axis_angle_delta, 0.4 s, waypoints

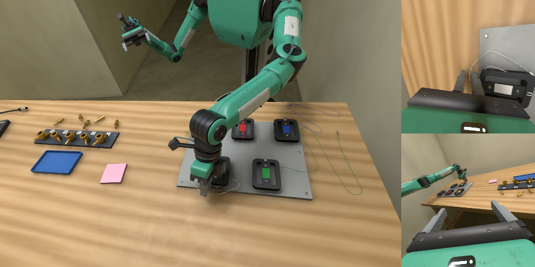R 574 -231 184, 40 90 -16, 90 -42 -15, 110. L 854 488 43, 31 11 -94, -87 -37 -33, 16. Camera 1005 724 586, -40 -55 -74, -71 70 -13

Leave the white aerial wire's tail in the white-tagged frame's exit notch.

right position: 0.0 0.0 0.0; rotation: 0.70 0.17 0.69 0.1
left position: 0.5 0.2 -1.5; rotation: 0.57 -0.42 0.71 0.1
